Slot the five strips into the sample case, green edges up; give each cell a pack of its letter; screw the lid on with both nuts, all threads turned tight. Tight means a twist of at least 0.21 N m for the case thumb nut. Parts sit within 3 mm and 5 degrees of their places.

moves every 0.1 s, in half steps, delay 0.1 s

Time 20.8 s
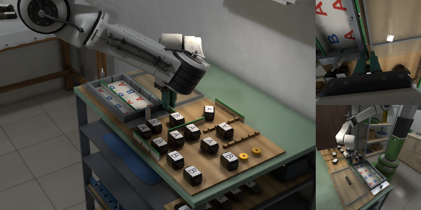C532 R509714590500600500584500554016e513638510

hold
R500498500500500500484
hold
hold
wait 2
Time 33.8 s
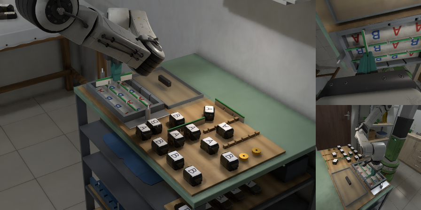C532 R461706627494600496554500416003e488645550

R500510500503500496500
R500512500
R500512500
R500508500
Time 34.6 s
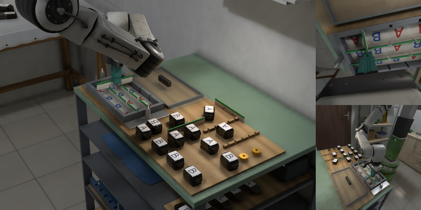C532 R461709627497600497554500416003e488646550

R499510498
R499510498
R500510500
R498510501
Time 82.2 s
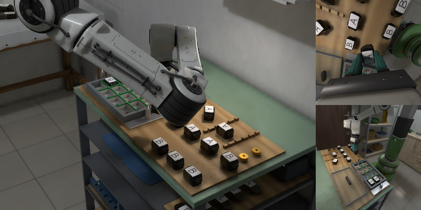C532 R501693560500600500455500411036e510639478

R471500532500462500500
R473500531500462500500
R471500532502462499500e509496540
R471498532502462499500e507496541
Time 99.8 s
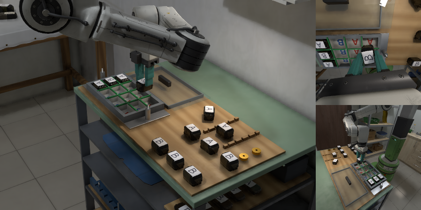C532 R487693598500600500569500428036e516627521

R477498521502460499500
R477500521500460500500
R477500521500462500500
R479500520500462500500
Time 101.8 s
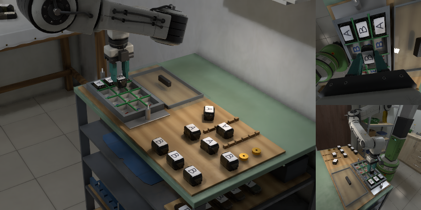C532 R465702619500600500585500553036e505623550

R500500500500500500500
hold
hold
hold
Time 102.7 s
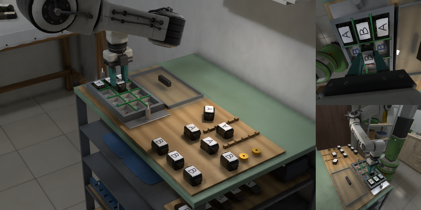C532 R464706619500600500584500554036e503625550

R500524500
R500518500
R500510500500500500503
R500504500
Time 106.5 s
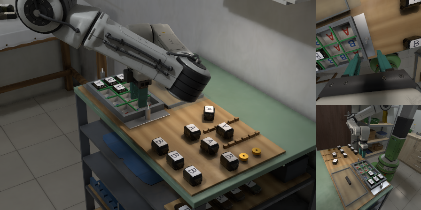C532 R484699574500600500543500410049e515636497

hold
hold
R506500486500516500500
R512500471500530500500
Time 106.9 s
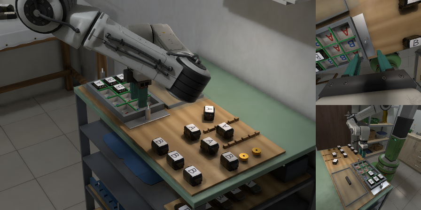C532 R484699574500600500542500409049e515636497

R516500465500538500500
R514500466500538500500
R516500465500540500500
R516498465500540500500e482518455
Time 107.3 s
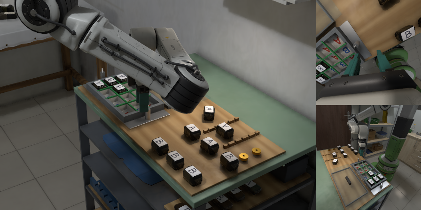C532 R487699567500600500515500401049e513639489

R514498466498538501500e480518456
R513500464498538501500
R516500465500538500500
R516500465500538500500
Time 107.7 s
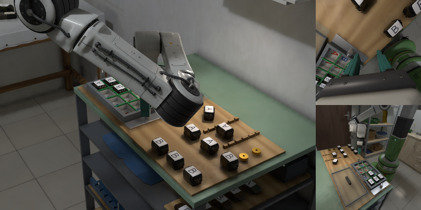C532 R490699559500600500487500401049e509642479

R514500466500538500500
R513500464499538498500
R513500464499538498500
R514500466500538500500
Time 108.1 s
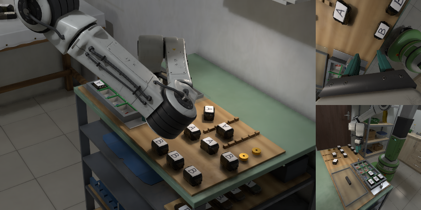C532 R493699552500600500460500408049e504644470

R514502466498540501500
R516504465498540501500
R514506466500538500500
R516508465500538500500
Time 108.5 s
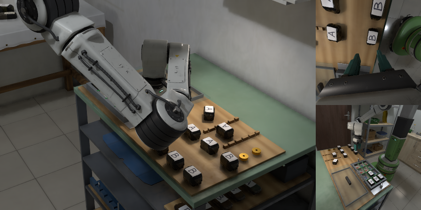C532 R496700544500600500435500424049e498646463

R516514465500538500500
R515522463500536500500
R512532470500526500500
R510536479500516500500e471514483
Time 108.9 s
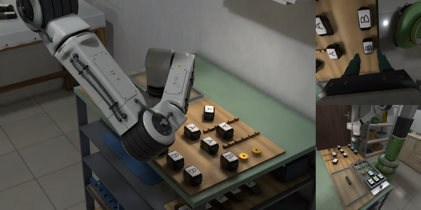C532 R499703537500600500418500443049e491649455

R504524489e483512493
hold
hold
hold
R500500500
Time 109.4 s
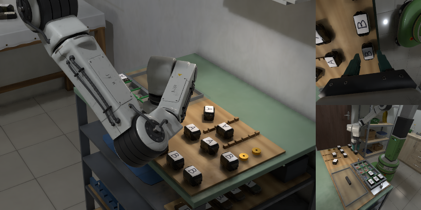C532 R500708535500600500415500447049e487651453

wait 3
R502510499
R502522499
R500528500
R500524500
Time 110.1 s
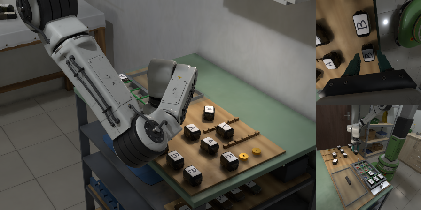C532 R500711535500600500415500447049e487651453

R500514500
hold
hold
R500498500500500500485
hold
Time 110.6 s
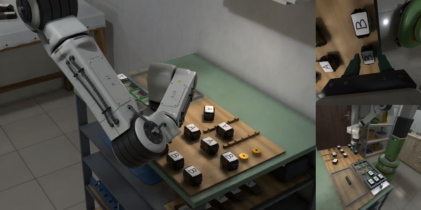C532 R500713535500600500415500447049e486652453

hold
hold
hold
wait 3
R500474500
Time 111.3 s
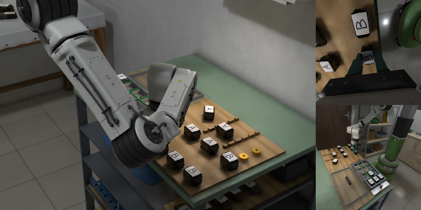C532 R500713535500600500415500447036e486652453

R499448503
R496426511500492500500
R493422521500484500500e548468520
R491438531500474500500e564454530
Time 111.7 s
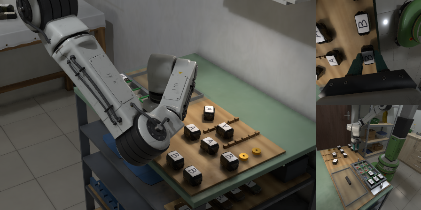C532 R500704536500600500416500445036e489650454

R489464537500466500500e559462537
R488480538500462500500
R488488538500460500500
R489492537500460500500
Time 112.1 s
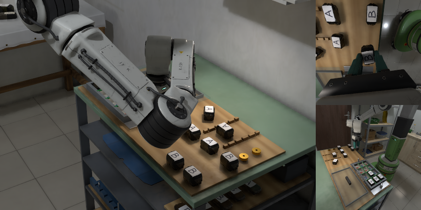C532 R498695543500600500431500428036e501642460

R490494538500460500500
R488494539500460500500
R488496538500462500500
R489496537500462500500
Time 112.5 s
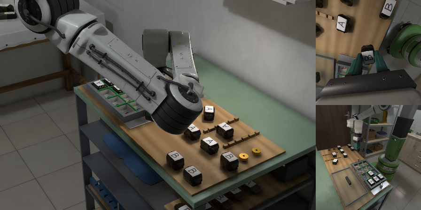C532 R496693551500600500455500411036e508639470

R489498537500460500500
R488500539503460501500
R488500538503462501500
R488498538500462500500
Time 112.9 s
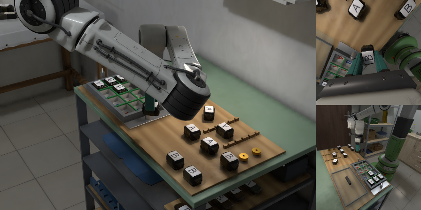C532 R494693559500600500482500402036e513636479

R488498539500460500500
R490498538500460500500
R489498537500462500500
R488500538502462499500
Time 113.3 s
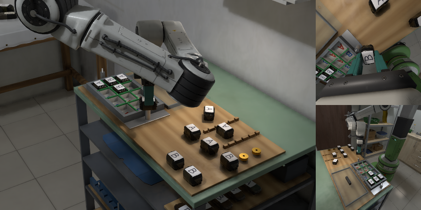C532 R491693567500600500511500401036e516633488

R488500539502460499500
R490498538500460500500
R488498539500460500500
R488500538500460500500e502492544
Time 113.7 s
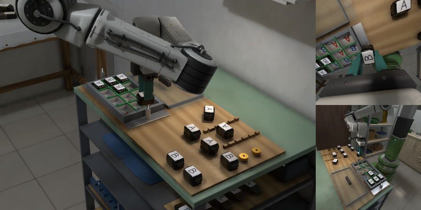C532 R489693575500600500538500408036e518630498

R488500535500464500500
R493498521500478500500
R497498508
hold
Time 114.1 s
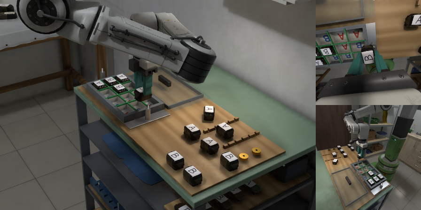C532 R487693582500600499560500420036e519628506

hold
R496500515500484500500
R491500531500468500500
R488500538500460500500
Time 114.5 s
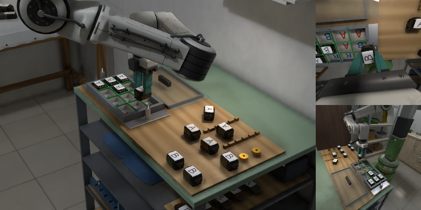C532 R487693585500600500566500425036e519627508

R488498538500460500500
R490498538502460499500
R488498539502460499500
R488500538500460500500
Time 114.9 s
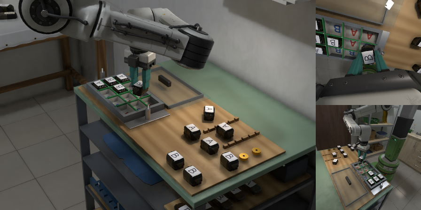C532 R484693593500600500585500447036e519624517

R488500538500462500500
R489498537501462502500
R489498537501460502500
R490500538500460500500
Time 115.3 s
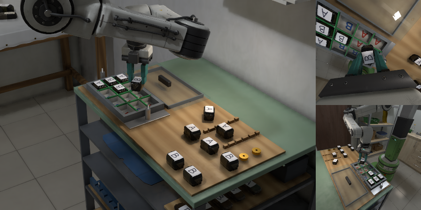C532 R482693601500600500596500473036e517622526

R488500539502462499500
R488498538502462499500
R488498538500460500500
R488500539500460500500
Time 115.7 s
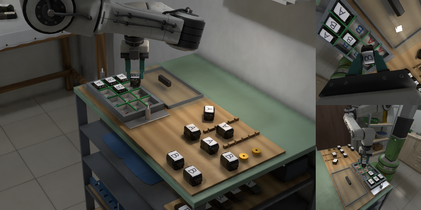C532 R480693609500600500600500502036e515620534

R488500539500462500500
R489502537500462500500
R489504537500460500500
R488510539502460499500
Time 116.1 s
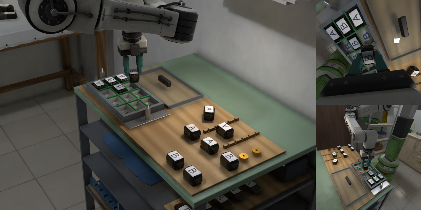C532 R477694617500600500595500530036e512618543

R488516542502462499500
R489530537500472500500
R491538527500484500500
R496528513500492500500
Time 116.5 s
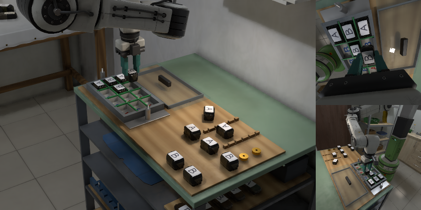C532 R475698625500600500585500552036e506618551

hold
R500500500
hold
hold
R500508500
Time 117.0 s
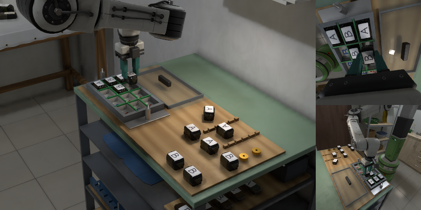C532 R475701626500600500584500554036e504620552

R500516500
R500528500
R501536502e487526497
R500536500
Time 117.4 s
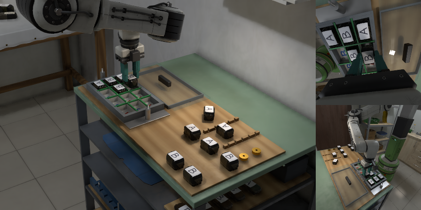C532 R475705626500600500584500554036e503622553

R500530500
R499518498
R497510499500500500503
hold
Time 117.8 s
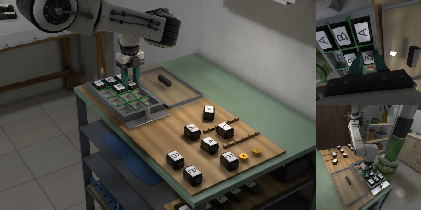C532 R475711626500600500584500554036e501626553

hold
hold
hold
hold
R501476497
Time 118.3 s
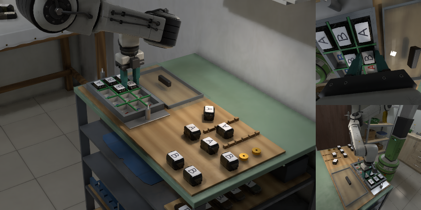C532 R475711626500600500584500554039e501626553

R503454492500504500510
R510446475502516499500
R514454457500528500500
R518468451500536500500
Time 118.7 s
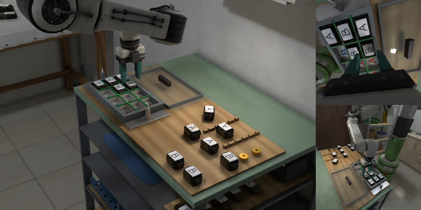C532 R476703623501600500588499547049e505622550

R516484452500538500500
R515494454498538501500
R515496454498538501500
R515496454500540500500
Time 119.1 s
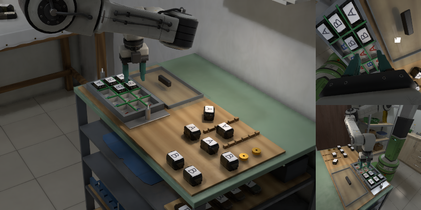C532 R479699613500600500598500522049e511621540

R515498454500540500500
R516500456500538500500
R516500456500538500500
R515498454500540500500
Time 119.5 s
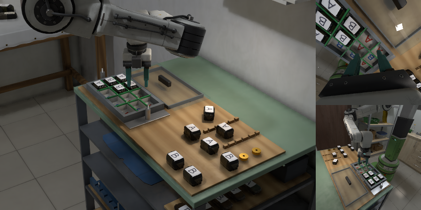C532 R483699603500600500600500493049e515623531

R515498454498540501500
R515500454498538501500e507516452
R516500456500538500500
R514500457500538500500
